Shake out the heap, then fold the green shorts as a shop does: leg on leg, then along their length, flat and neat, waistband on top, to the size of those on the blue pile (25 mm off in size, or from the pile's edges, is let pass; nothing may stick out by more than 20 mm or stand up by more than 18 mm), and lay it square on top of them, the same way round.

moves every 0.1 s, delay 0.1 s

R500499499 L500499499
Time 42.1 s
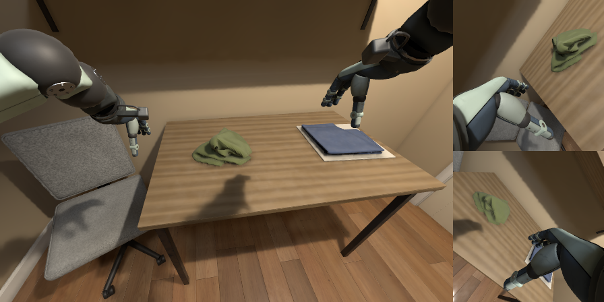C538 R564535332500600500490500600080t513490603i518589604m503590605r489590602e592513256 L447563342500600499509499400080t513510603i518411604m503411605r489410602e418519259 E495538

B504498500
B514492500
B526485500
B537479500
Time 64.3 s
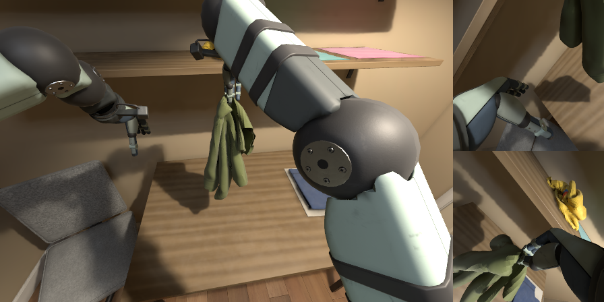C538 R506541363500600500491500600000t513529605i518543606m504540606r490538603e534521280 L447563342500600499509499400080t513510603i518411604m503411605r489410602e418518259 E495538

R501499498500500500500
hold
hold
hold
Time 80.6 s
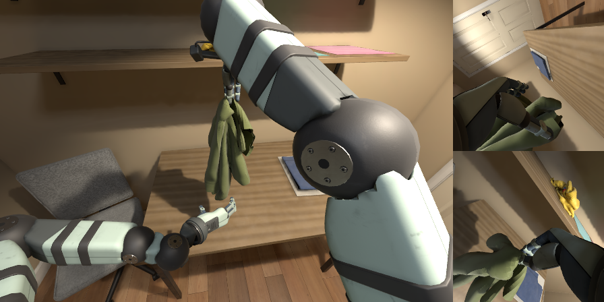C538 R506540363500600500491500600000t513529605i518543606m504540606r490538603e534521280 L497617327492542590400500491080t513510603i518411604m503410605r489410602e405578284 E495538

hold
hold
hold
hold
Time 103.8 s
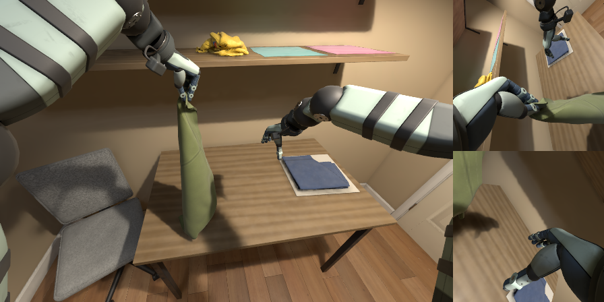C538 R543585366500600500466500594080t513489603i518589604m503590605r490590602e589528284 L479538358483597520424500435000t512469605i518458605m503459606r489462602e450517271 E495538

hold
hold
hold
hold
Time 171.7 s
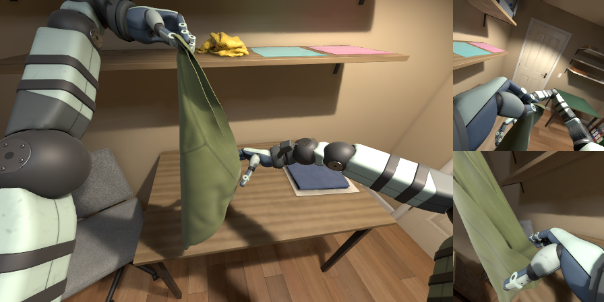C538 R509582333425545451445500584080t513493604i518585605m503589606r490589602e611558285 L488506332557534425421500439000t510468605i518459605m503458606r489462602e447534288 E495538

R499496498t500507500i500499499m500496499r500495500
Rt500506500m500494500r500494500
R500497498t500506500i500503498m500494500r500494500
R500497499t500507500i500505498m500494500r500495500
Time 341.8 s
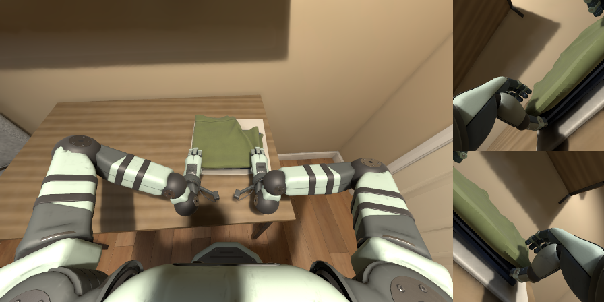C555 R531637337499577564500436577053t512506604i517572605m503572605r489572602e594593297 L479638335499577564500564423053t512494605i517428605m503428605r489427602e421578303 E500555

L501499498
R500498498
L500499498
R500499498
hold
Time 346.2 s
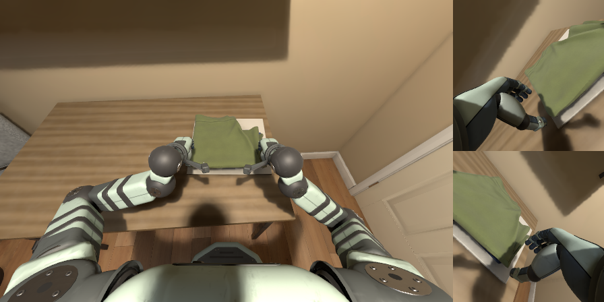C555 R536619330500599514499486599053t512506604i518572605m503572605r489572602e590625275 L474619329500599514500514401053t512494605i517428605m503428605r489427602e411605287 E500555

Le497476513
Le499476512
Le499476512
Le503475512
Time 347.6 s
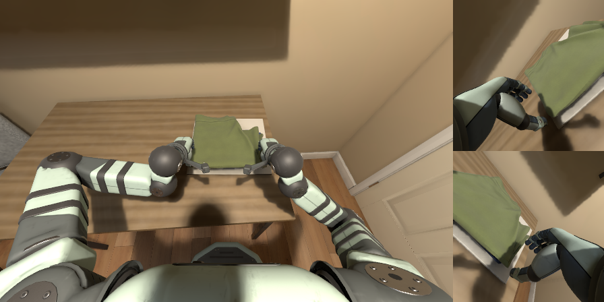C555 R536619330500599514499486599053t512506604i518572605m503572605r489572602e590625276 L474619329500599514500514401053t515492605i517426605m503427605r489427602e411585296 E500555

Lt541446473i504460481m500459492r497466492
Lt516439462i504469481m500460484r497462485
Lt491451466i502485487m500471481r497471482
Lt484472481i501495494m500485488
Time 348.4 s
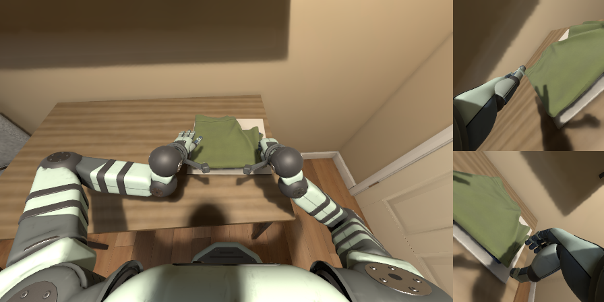C555 R536619330500599514499486599053t513506604i518572605m503572605r489572602e590625276 L474619329500599514500514401024t549414562i523380582m503373589r485378582e411585296 E500555

Rt543537489i503533489m500524501r499514500
Rt541554473i504540481m500541492r498530494 Lr500499498
Rt515561462i503532480m501540484r497540483
Rt491549467m501530481r497533480 Lr500499498
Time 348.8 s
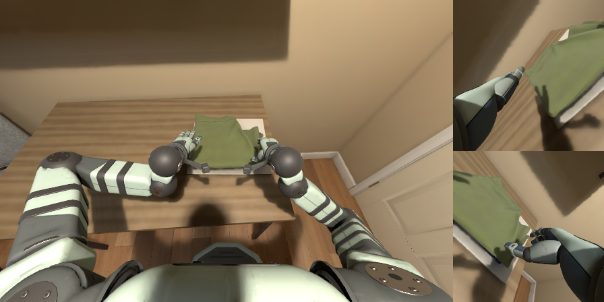C555 R536619330500599514499486599046t561549588i521609592m503606603r488595600e590625276 L474619329500599514500514401024t547413562i523380582m503373589r485379583e411585296 E500555

Rt485528480i501507493 Lr500499499
Rt491510493m500507493r499507493 Lr500498498
Rt494503500m500503497
R500501500501500500500 L501501502501499500500r500498498
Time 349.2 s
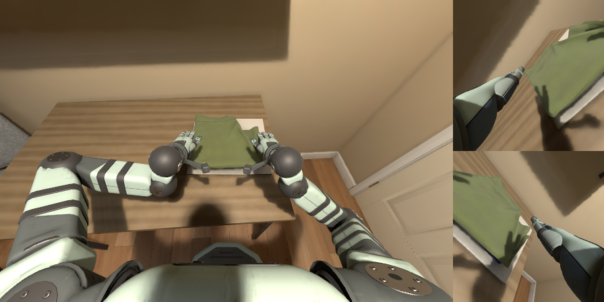C555 R536619330500599514499486599025t550586562i522620582m504628587r485621582e590625276 L474619329500599514500514401024t547413562i523380582m503373589r485378582e411585296 E500555

R499504504502500500500e504498500 L502504509502498500500e504512499
R499508508503501500500t499501500e506495502 L504507517503497500500e507522498
R499511512504502500500e507495501 L505511525504496500500e511528498
R498512515504502500500t501500499e504497499 L506513529505495500500e515530498
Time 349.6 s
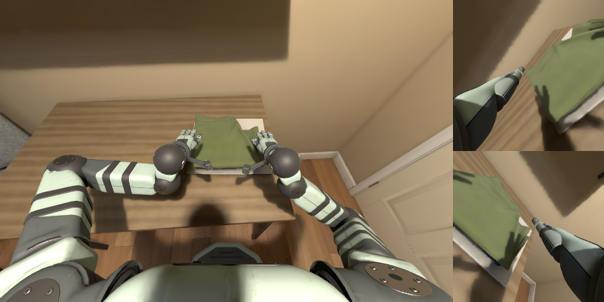C555 R536621333500599517501483599025t547587563i522620582m504629586r485621582e592623276 L475621335499599517504517402024t547413562i523380581m503373589r485378582e414593296 E500555

R498513515504502500500 L506513529505495500500e518530497
R498513514505502500500t500500499 L506513529505495501500e520532495
R498513514505501500500t499500500 L506513529505494501500e522532494
R498513515505501500500 L506513529505494500500e524532492
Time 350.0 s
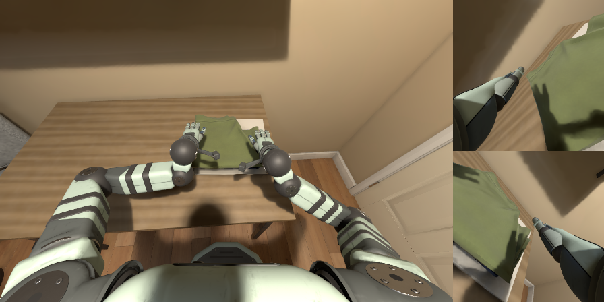C555 R535628340501597524503476597025t547587562i522620582m504629586r485621582e594623275 L478628349497597523512523403024t547413562i523380581m503373589r485378582e422606294 E500555

R498513515505502500500 L506513530506495500500e526531491
R498513515505502500500 L506513530506495501500e527528490
R497513515505502500500 L507513529505495501500e526521492
R497511513504502500500 L506511525505496500500e521514495
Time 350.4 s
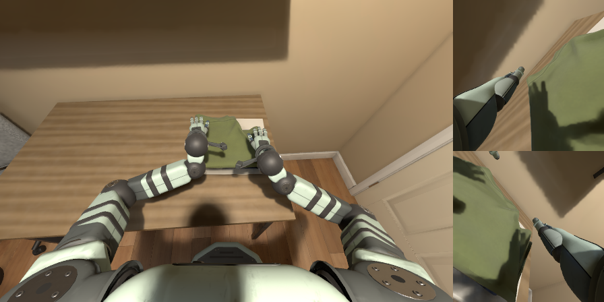C555 R534634347502595530506470595025t546587562i522620582m504629586r485621582e596619278 L481634363493595530519530407024t547413562i523380581m503373588r485378582e433617290 E500555

R498508509503501500500 L504508519504497500500e514508498
R498505505502501500500 L502504512503498500500e508503500
L501501504e503501500
hold
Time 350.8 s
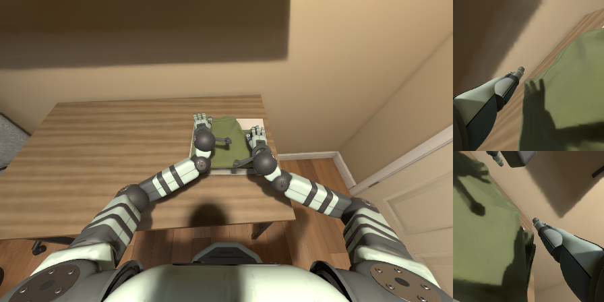C555 R533637352503594534508466594025t546587562i522620582m504629586r485621582e596616280 L482637371492594533523534409024t547413562i523380581m503373588r485378582e437619290 E500555

hold
hold
hold
R501500504 L498499505
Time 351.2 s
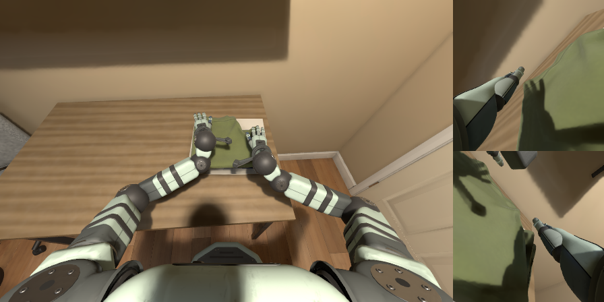C555 R533637352503594534508466594025t546587562i522620582m504629586r485621582e596616280 L482637371492594534523535409024t547413562i523380581m503373588r485378582e437618290 E500555

R502501510 L497500512e506504498
R503505515 L496503517e508504499
R504507518501500500500 L495505521e510503500
R505509517 L495507520e509501501
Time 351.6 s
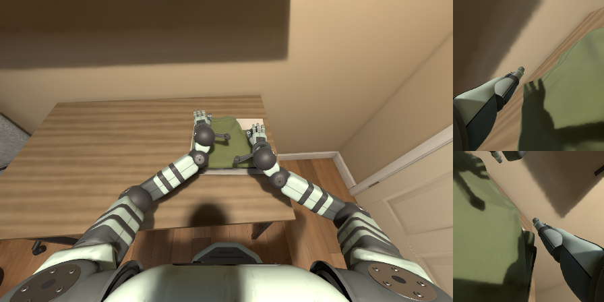C555 R534639358503594534508466594025t546587562i522620582m504629586r485621582e591623277 L481638379491594534523535409024t547413562i523380581m503373588r485378582e440620290 E500555

R504511514 L496509516500500500500e507499502
R502512509e496504499 L497510510e505500502
R501513505 L499511506e503500501
R501515502 L499514503e501500500
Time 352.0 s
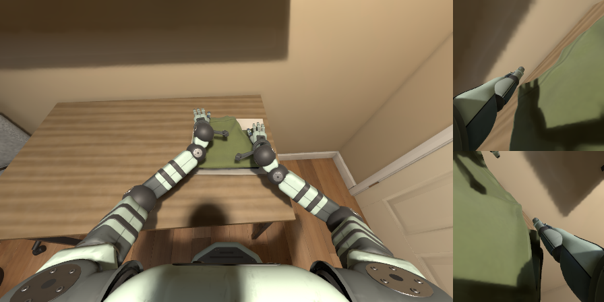C555 R536645363503594534508466594025t546587562i522620582m504629586r485621582e589625276 L479643384491594533523534409024t547413562i523380581m503373588r485378582e441620290 E500555

R500518500 L500516501e502502499
R499516500 L500515499
R500512500 L500511499
R500506499 L500505499
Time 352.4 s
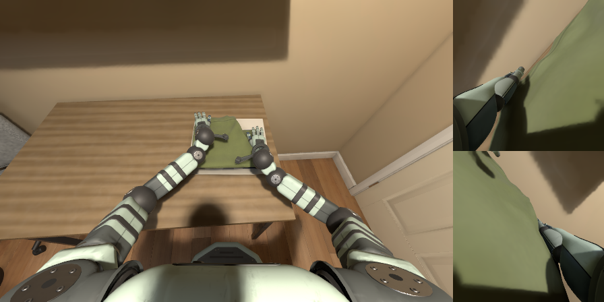C555 R536651364503594534508465594025t546587562i522620582m504629586r485621582e589625275 L480650385491594534523535409024t547413562i523380581m503373588r485378582e442621289 E500555

R500501498500499499500 L499501499
R500500499
R499500499500500500500t501500500
R499500499
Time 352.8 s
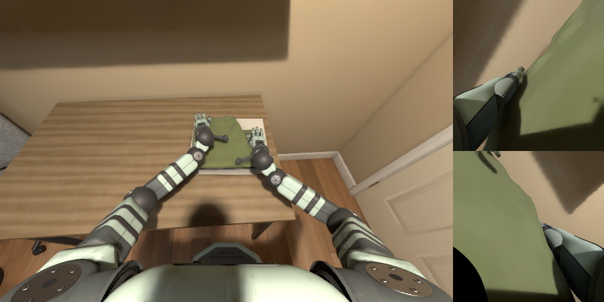C555 R536652364503594535507465593025t546587562i522621581m504629585r485621582e589625275 L479650385491594534523535409024t547413562i523380581m503373588r485378582e441621289 E500555

L500500499
R500501499i500499501 L500501499
R500502499m500499501 L500502499
R500502499 L500503498
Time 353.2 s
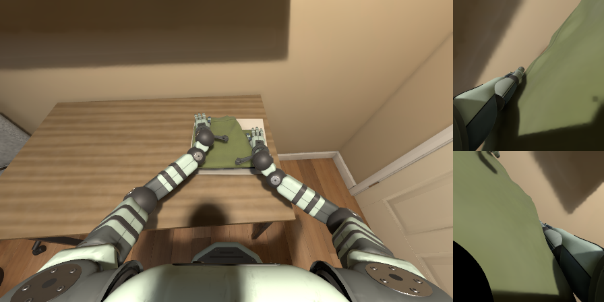C555 R536652364503594535507465593025t547587562i522621580m504630585r485621582e589625275 L479651385491594534523535409024t547413562i523380581m503372588r485378582e442621289 E500555

R500502498 L500503498
R500503498i500498502 L500503499
Rm500498502 L500503499
L500503499
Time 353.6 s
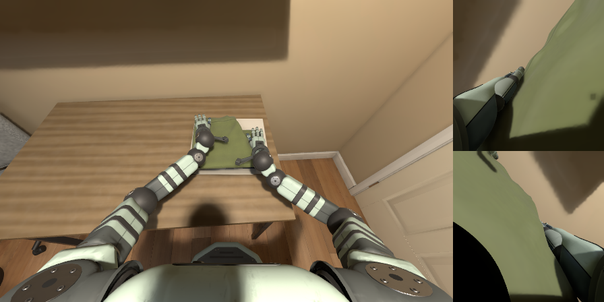C555 R536653364502594535507465593025t547588562i522621580m504630584r485622581e590625275 L480653384491594534523535409024t547413562i523380581m503372587r485378581e442621289 E500555

R500503499t500499501i500497503 L500503499r500499499
Rm500498503 L500504498
R499503498 L500504498m501498498r499500499
R499504498i500497503m500497503 Lt500500501m501498497
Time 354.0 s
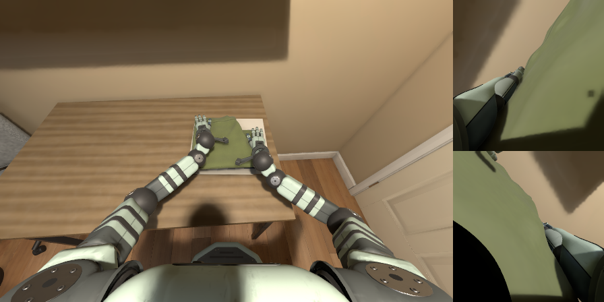C555 R536653364502593536508464593025t546587562i522621580m504630585r485622581e590625276 L480654384491594534523535409025t547413562i523380581m503371586r485376580e442622289 E500555

L500503499m501498497r499501500
Ri500497504 L500503499m500500499r500500499
L500503499499500500500m500501501r501500499
R500504498m499497504 Lr501500498
Rm499496504 L500504499r501500498
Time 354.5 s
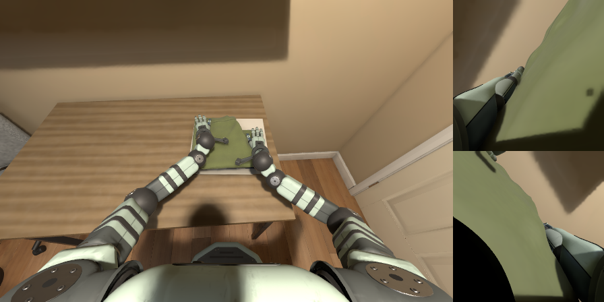C555 R536653364502593536508464593025t546587562i522621581m504629585r485622581e590625276 L480654385492594534523535409024t547412562i523380581m504370585r484377581e442622289 E500555

Ri500497504m500497504 Lm500501501r501500497
Lr501499496
Rt500499501m500497504 Lt500501502
Rt499499501i500496504 L499503499i499500500r501501500
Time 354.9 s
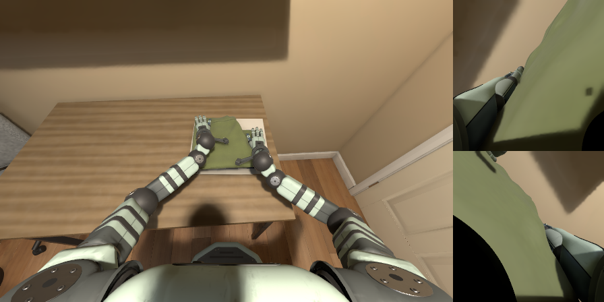C555 R536653364502593536508464593026t546587562i523621581m504630585r485622581e590625276 L480654385492594534524535409024t546412561i523380581m504371586r485376577e442622289 E500555

Rt498500501 Lr500502504
R500505498t498500501i500496504m499497503 Lt501502502
Rt497501501 Lt501502503r500502504
Rt496501501 Li500500501
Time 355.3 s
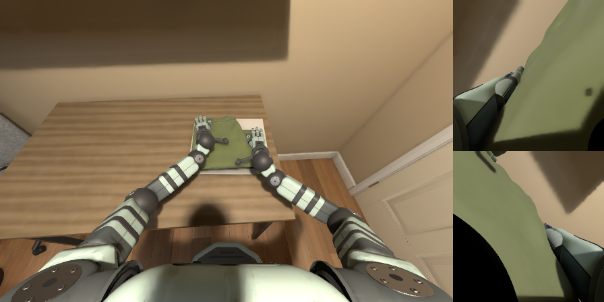C555 R536653364502593536507464593025t545587562i522621581m503629585r485622581e590625276 L480654385492594534524535409024t547412562i522379581m504371586r485377580e442622289 E500555

R500504498t497500501m500496504
R500500498 L499499498r500502503
R500494498t498500501 L499494498
R500487499t499500500 L499487499i500501500
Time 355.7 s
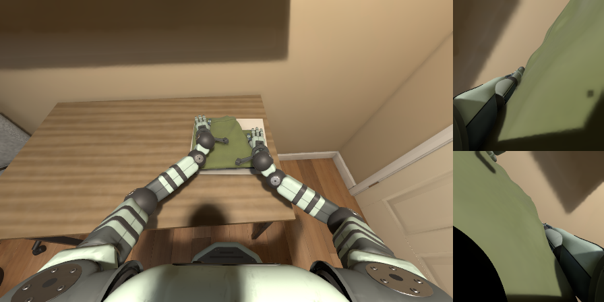C555 R536652364503594535507465593023t543587563i522619583m504627587r485622582e590625276 L480653384492594534523535409025t547413563i522379581m504371586r485378582e441621289 E500555

R499481498t501500500m500497503 L500480498r499501501
R499479496t504500499i500501499m500502499 L500478496t500500499r500500499
R500481493i500503497m500503497 L499479493t500499498i500501500r500499499
R500483488 L499481489i500501500
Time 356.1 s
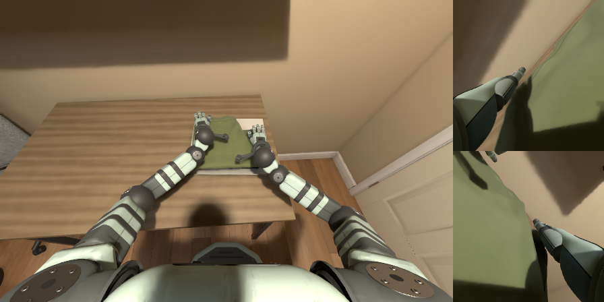C555 R536644362503594535507465593023t546587563i523619583m504628587r485622582e591624276 L480645383491594533523534409024t547413563i522382585m504371586r485379582e439619290 E500555

R499486484t501500500m500502497 L500483485t500499499i501497496
R499490485m500502497 L500487485
R499493488 L500491488
R500496493 L500496493
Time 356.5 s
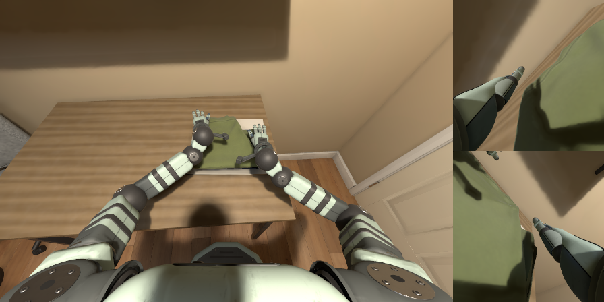C555 R536639356503594535507465593023t547587562i523620582m504627588r485622582e595621277 L480639377491594533523535409023t547413562i522382584m504371586r485378582e434618290 E500555

Rt501500500 Li500501500
hold
Li500497496
R499500499 L500499497
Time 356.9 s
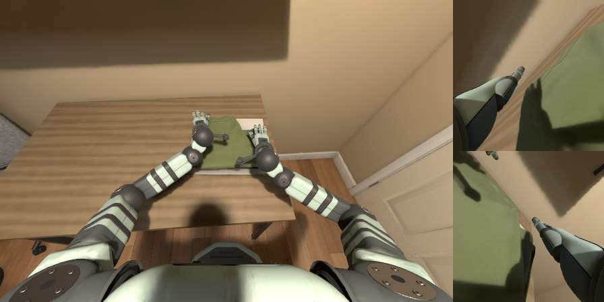C555 R536639356503594535507465594024t548587562i523620582m504627589r485622582e595621276 L480639376491594533523534409022t547413562i522384587m504371586r485378582e434618290 E500555

R497499501500499500500t499500500 L498499490
R496498504500498500500 L496499482500501500500
R493498507500497500500 L495499472500503500500
R490498510500496500500e480513499 L495500464500503500500i500501500
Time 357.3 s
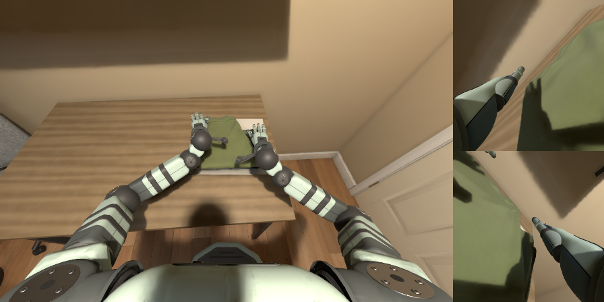C555 R534638358502594534505466594024t548587562i523620582m504627589r485622582e592623276 L478639369492594533521534409023t547413562i522382584m504371586r485378582e428617288 E500555

R487499512500496500500t498501500e476512501 L496500460500503500500i500498497
R486499514500496500500 L498499461500504500500
R484499516t501500500 L501500461
R482500517t501500500 L504501460e485463516
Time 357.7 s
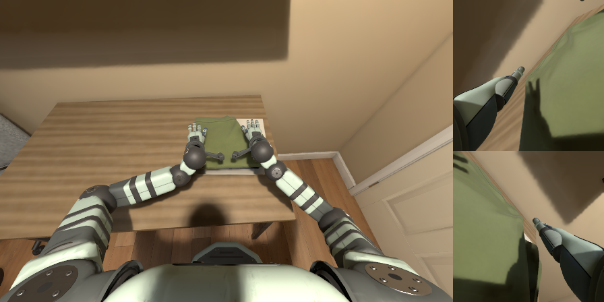C555 R528639365500594534500466594023t546588562i523620582m504627589r485622582e583627278 L478639352494594534517534408023t547413562i522382585m504371586r485378582e415608288 E500555

R480501520 L505502461e492459520
R478502521 L507503460e499463519
R475502522t501500500 L508503460e507469517
R473503523 L510503461
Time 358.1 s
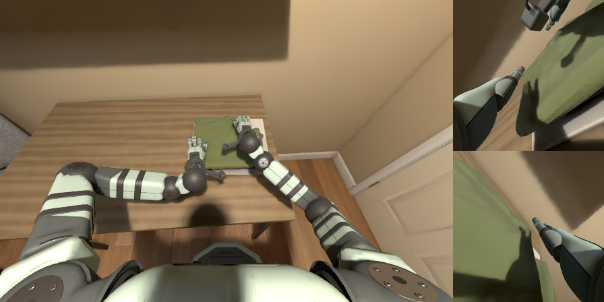C555 R518640374500594534500466594023t547587562i523620582m504627589r485622582e572624286 L480641335494594534517534408023t547413562i522382585m504371586r485378582e414591296 E500555

R477503520 L509503468
R483503514t499500500 L507502477
R491501507 L504500488
hold
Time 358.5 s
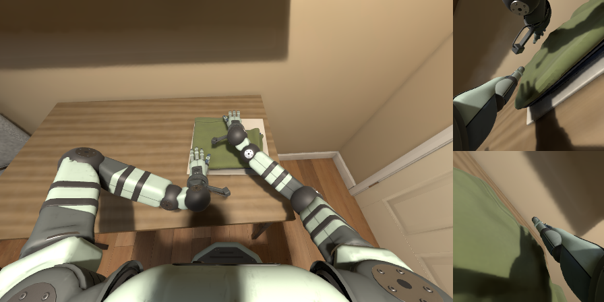C555 R510641381500594534500466594024t548587562i523620582m504627589r485622582e564620290 L482642325494594534517534408023t547413562i522382585m504371586r485378582e419586300 E500555

L501500498
Rt498501500
hold
Rt501500500
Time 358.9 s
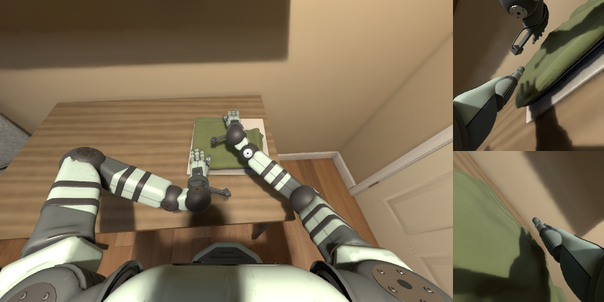C555 R510641381500594534500466594023t546588562i523620582m504627589r485622582e564620290 L482642325494594533517534408023t547413562i522382585m504371586r485378582e419586300 E500555

Rt501500500
R501499499 L501499499
L502499499
R501499499t501499500
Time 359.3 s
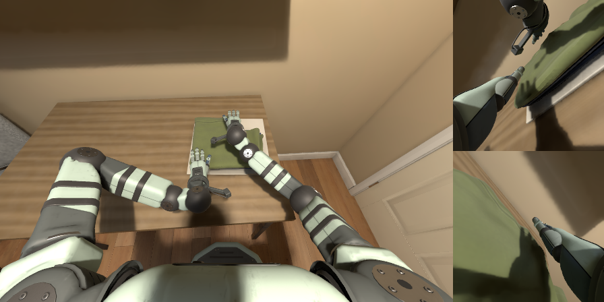C555 R510641381500594534500466594023t547587562i523620582m504627588r485622582e564620290 L483642325494594533517534408023t547413562i522382585m504371586r485378582e419587300 E500555

hold
Rt499500500
hold
R500501499 L501501499
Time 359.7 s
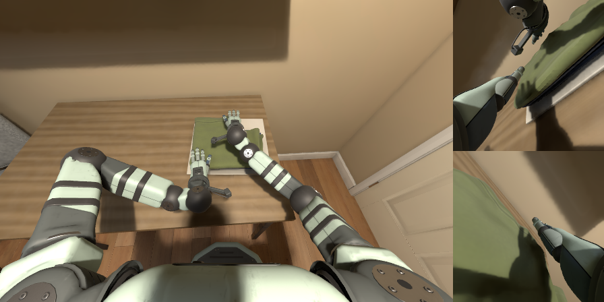C555 R510641381500594534500466594024t547587562i523620582m504627588r485622582e564620290 L483642325494594533517534408023t547413562i522382585m504371586r485378582e420587300 E500555

R500504499 L500504498
R500507499 L500507498
R499510499 L500510498
R499512499 L500512498500501500500
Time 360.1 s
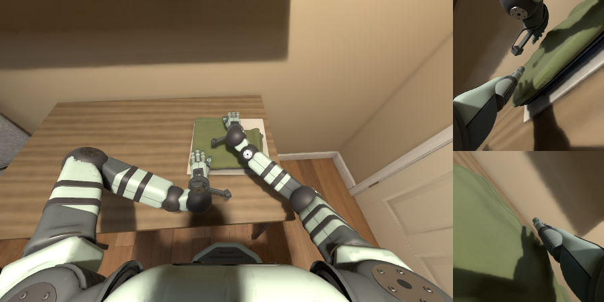C555 R510644381500594534500466594024t546587562i523620582m504627588r485622582e564621290 L483645325494594533517534408023t547413562i522382585m504371586r485378582e420587301 E500555

R499513499e496504497 L500512498
R499511499e496504497 L500510498
R499508499500499500500e497502498 L500508498
R500504499e498501499 L500505498
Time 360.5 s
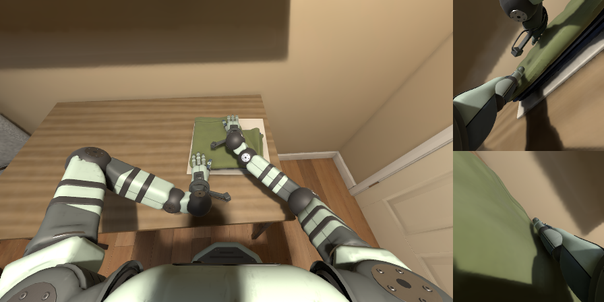C555 R509649381500594534499466594024t546587562i522620582m503627588r485622582e563622289 L483650324494594533517534407023t547413562i522382584m504371586r485378582e422587301 E500555

hold
Li500501500
Rm500503496 Li500500499
hold
R501500499 Li501496493
Rm500501498 L500501499i501495492
